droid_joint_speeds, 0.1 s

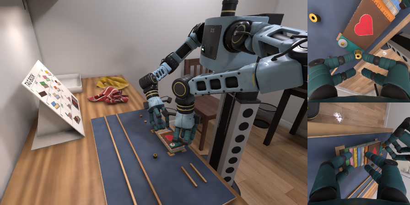R joints 45 -3 -71 69 -104 60 125, 364 218 44, -24 66 -71, -25 67 70, 29, tips 18 -23 131, 19 22 131, -19 22 131, -19 -22 131. L joints 14 88 -45 132 -112 76 -76, 286 335 48, -10 7 -99, -54 -84 0, 12, tips 19 14 109, 19 -14 109, -19 -13 108, -19 13 109. Torso joints 723. Base. Camera 454 801 440, -8 -90 -43, -100 8 2

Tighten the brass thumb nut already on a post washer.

[0.00, 0.00, 0.00, 0.00, 0.00, 0.00, 0.00, 0.72, 0.000, 0.000, 0.000, 0.000, 0.000, 0.000, 0.000, 0.000, 0.000, 0.000, 0.000, 0.000, -0.05, 0.07, 0.03, 0.00, 0.20, -0.27, 2.09, 0.89, 0.000, 0.000, 0.000, 0.000, 0.000, 0.000, 0.000, 0.000, 0.000, 0.000, 0.000, 0.000, 0.000, 0.000, 0.000, 0.00]
